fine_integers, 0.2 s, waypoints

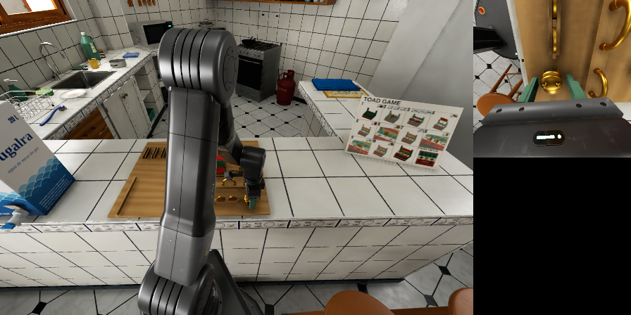R 259 -334 34, 0 0 -100, 90 -44 0, 58. Base. Head -32 42. Camera -98 -46 675, 63 -39 -67, -53 -85 0
25884,-33441,3380,26687,16541,10,5755,0,0,0,-5550,7344

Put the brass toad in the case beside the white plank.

25883,-33381,3421,26690,16543,13,1755,7,3,1,-5545,7344
